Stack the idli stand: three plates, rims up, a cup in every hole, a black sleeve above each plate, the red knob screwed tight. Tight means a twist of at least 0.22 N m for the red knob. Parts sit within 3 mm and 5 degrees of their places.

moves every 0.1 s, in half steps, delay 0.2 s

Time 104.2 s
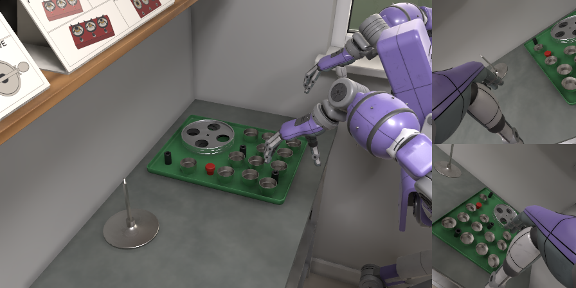C534 R581664560500600500404500528096t515488623i521606624m504606625r487607622e667626596 L546668481500600500596500472096t515512623i521394624m504394625r487393622e600630405

hold
B500501499
B501505496
B502510493
B503514489
B505519486
B506523483
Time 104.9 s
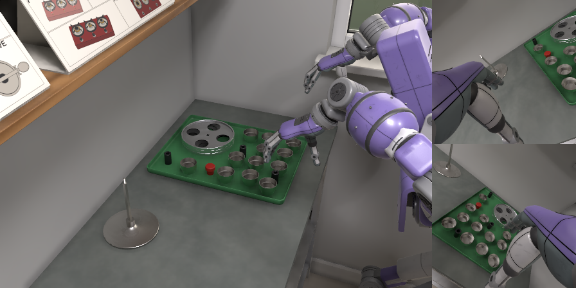C534 R581664559500600500405500530096t515488623i521606624m504606625r487607622e667626592 L544668480500600500596500470096t515512623i521394624m504394625r487393622e597630403

B506527480
B507529477
B508532475
B509535474
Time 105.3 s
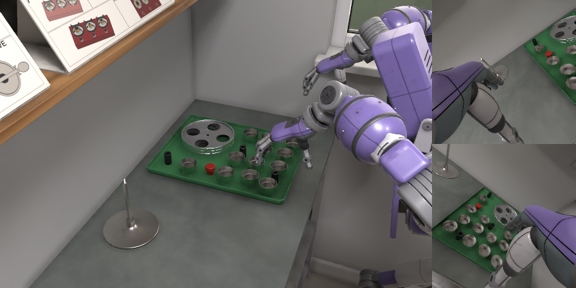C534 R579665554500600500406500535096t515488623i521606624m504606625r487607622e667626582 L538668477500600500594500465096t515512623i521394624m504394625r487393622e586630397

B509536473
B509538471
B509538471
B509537472
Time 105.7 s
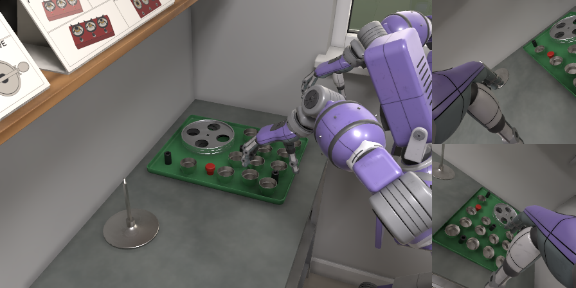C534 R576664547500600500409500542096t515488623i521606624m504606625r487607622e666626568 L529668474500600500591500458096t515512623i521394624m504394625r487393622e570630390

B509536472
B509535473
B508533475
B507531476
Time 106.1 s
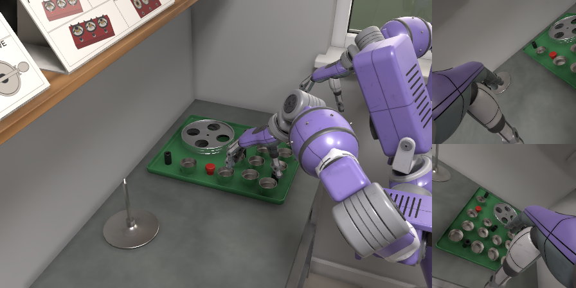C534 R572664540500600500413500550096t515488623i521606624m504606625r487607622e664626554 L519668471500600500587500450096t515512623i521394624m504394625r487393622e553630385

B507528478
B506524481
B505520485
B504516488
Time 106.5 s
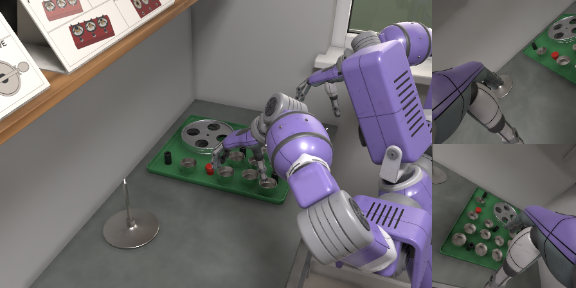C534 R569664534500600500417500556096t515488623i521606624m504606625r487607622e662626542 L512668470500600500583500444096t515512623i521394624m504394625r487393622e540630381

B502511491
B501506495
hold
hold
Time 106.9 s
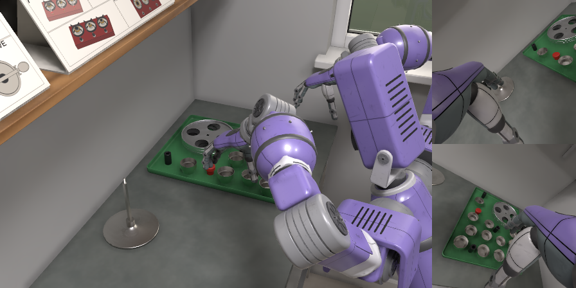C534 R567664532500600500419500558096t515488623i521606624m504606625r487607622e660626538 L507668469500600500581500442096t515512623i521394624m504394625r487393622e534630380

hold
hold
hold
Lm500503500
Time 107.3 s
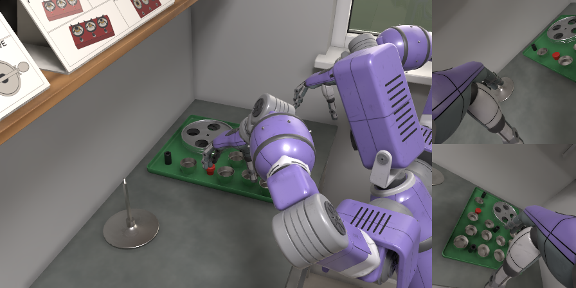C534 R567664532500600500419500558096t515488623i521606624m504606625r487607622e660626538 L508668470500600500581500442096t515512623i521394624m504394625r487393622e534630380

Li498500500m500520498r500513502
Li496500500m500547483r501546492
Li495500500m502556459r502561468
Lm502540454r502550450
Li498500500m502516467r502523457
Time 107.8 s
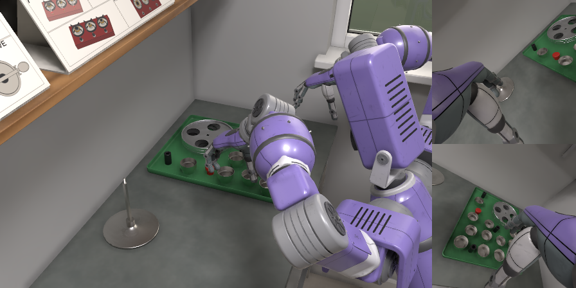C534 R567664532500600500419500558096t515488623i521606624m504606625r487607622e660626538 L508668470500600500581500442075t515512623i517395624m505449598r488449603e534630380

hold
Lm500500496r500501493
Lr500499495
Rm500497500 Lm500500499r500499496
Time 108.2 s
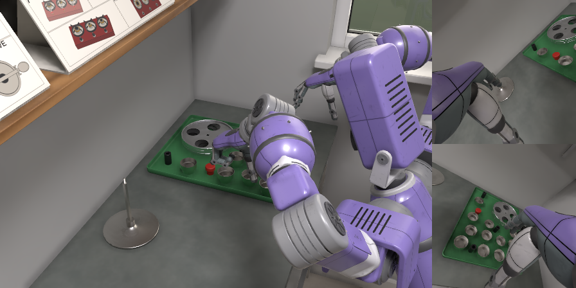C534 R567664532500600500419500558096t515488623i521606624m504606625r487607622e660626538 L508668470500600500581500442072t515512623i516395624m506456575r490461571e534630380

Ri498500500m500480498r500487501
Ri496500500m501453483r500460494
Ri495500500m502444459r502439468
Rm502460454r503449451
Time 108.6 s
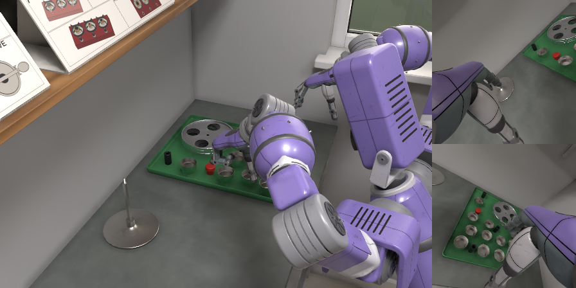C534 R567664532500600500419500558091t515488623i519606624m504583622r487590622e660626538 L508668470500600500581500442072t515512623i516395624m506456574r490460567e534630380

Ri498500500m501484467r503475452
Rm501497486
Rr500500491
Rr500500498
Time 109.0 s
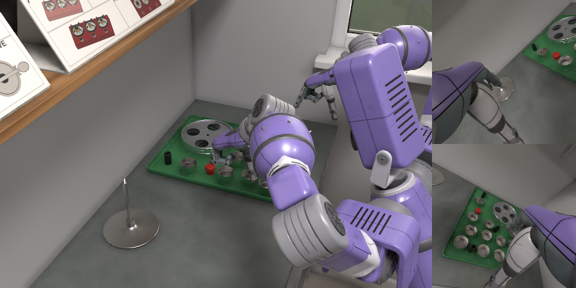C534 R567664532500600500419500558071t515488623i516605624m506544576r490540569e660626538 L508668470500600500581500442072t515512623i516395624m506456574r490460567e534630380

Rr500500499 Le507494501
Le518486499
Le527480501
Re503494490
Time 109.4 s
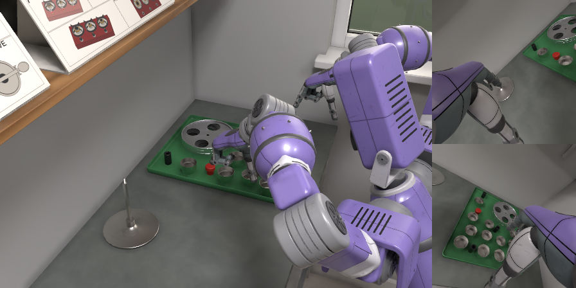C534 R567664532500600500419500558072t515488623i516605624m506544575r490540566e660626538 L507668470500600500581500442072t515512623i516395624m506456574r490460567e536629380

Re508484471
Re510478457
Re510476452
R502504504499500502500t500504501i500497501e512486466 L499506494502500497500t500496501i500503501
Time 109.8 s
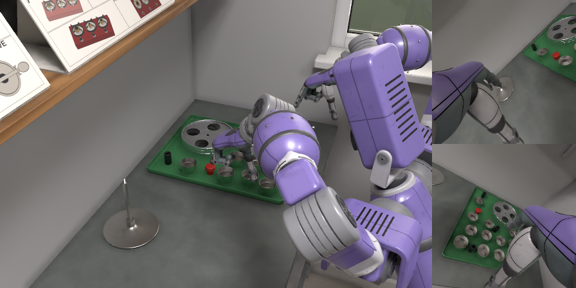C534 R567665532500600500419500558072t515488623i516605624m506544575r490540566e662623533 L508668470500600500581500442072t515512623i516395624m506456574r490460567e538627380

R509518512493500505500t500508502i500493502m500500499r500500499e517514511 L495522483509500495500t500492502i500507502m500500499r500500499
R514538524487500510500t500501500i500499500r499500500e527544549 L489542469517500488500t500499500i500501500m500501500
R520558536480500515500t499500500i499500500r500500501e541570568 L486562456524500483500t499500500i499500500m500501500
R524570544476500517500t500498500r500500501 L485574448527500478500t500502500m500500501
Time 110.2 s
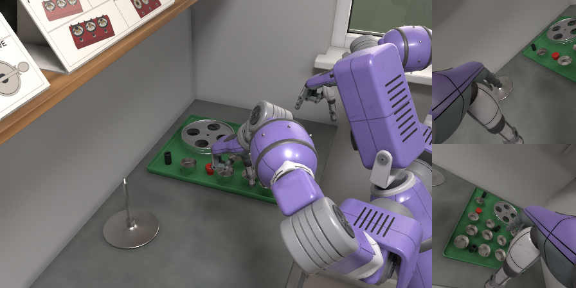C534 R569668535496600495419500558064t515493624i516600625m506544574r490540566e666625533 L507673466505600507581500442064t515507624i516400625m506456574r490460566e536634374

R527574547475500519500 L485576445530500478500
R527572544475502519500 L484572449528500481500e471680439
R518560535480500515500 L487556465521500483500e473672473
R517548531484500510500e525600533 L490544477517502485500e467678510
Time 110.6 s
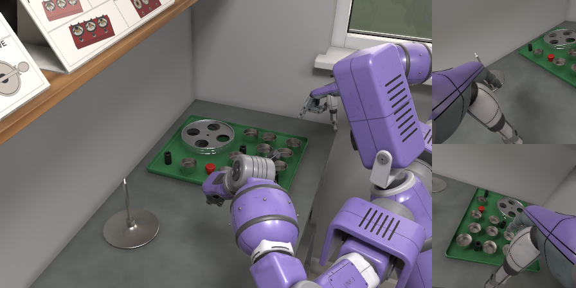C534 R574684543483596476419500559067t515491624i515603625m506544574r490540566e677649549 L504688456519594528581501442067t515509624i515397625m506457575r490460566e529668357

R512546530484502510500e516606528 L490544480515500487500
R503544528484500510500 L489542489515500487500
R498544529483498512500 L484542495515500487500
R488544534484502510500 L479538507513498490500e510568520
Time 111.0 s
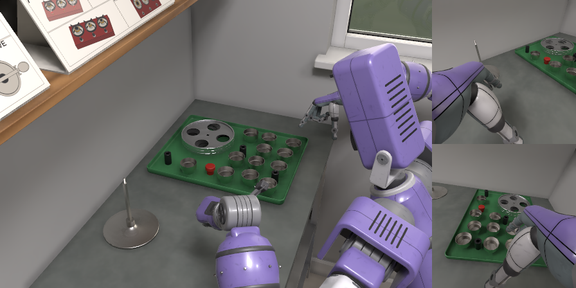C534 R575694549474590464419500558067t515491624i515602625m506544574r490540566e681671555 L502698453529587541581500441067t515509624i515398625m506457575r490460566e524704362

R471546541 L473540535504496495500e493516515
R451540543500502500500 L469534562496496502500e472470516
R438530540502502497500e415616566 L469524575492496504500e454480543
R433520534505502497500e398620559 L470514578495496503500e446506572
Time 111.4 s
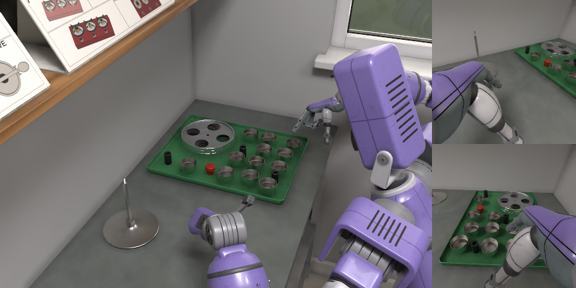C534 R569702557470586458419500559067t515491624i515602625m506544574r490540566e677677559 L497706460532583545582500442067t515509624i515398625m506457575r490460566e522709366

R423516531505502497500 L468510589496496505500e443518595
R414514532505502497500 L468510597493496505500e448520609
R412514535505502497500 L465510602493496505500
R412514535505502497500 L466510605493496505500
